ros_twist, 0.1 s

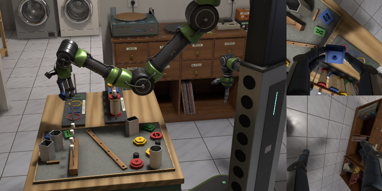R 384 -303 730, 50 -14 -86, 83 -22 51, 126, tips 0 -75 146, 12 74 147, -12 74 147. L 446 694 994, -2 1 -100, 100 -3 -2, 42, tips 0 32 145, 12 -28 147, -12 -28 147. Base. Camera -963 1337 1717, 71 -55 -44, -62 -79 -1

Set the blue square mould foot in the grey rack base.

right_twist: {linear: {x: 0.000, y: 0.000, z: 0.000}, angular: {x: 0.00, y: 0.00, z: 0.00}}
right_gripper: {position: 0.126}
right_thumb: {thumb_x: 0.000, thumb_y: 0.000, thumb_z: 0.000}
right_index: {index_x: 0.000, index_y: 0.000, index_z: 0.000}
right_middle: {middle_x: 0.000, middle_y: 0.000, middle_z: 0.000}
left_twist: {linear: {x: 0.200, y: -0.161, z: -0.076}, angular: {x: 0.00, y: 0.03, z: -0.93}}
left_gripper: {position: 0.028}
left_thumb: {thumb_x: 0.000, thumb_y: 0.000, thumb_z: 0.000}
left_index: {index_x: 0.000, index_y: 0.000, index_z: 0.000}
left_middle: {middle_x: 0.000, middle_y: 0.000, middle_z: 0.000}
cmd_vel: {linear: {x: 0.000, y: 0.000}, angular: {z: 0.00}}
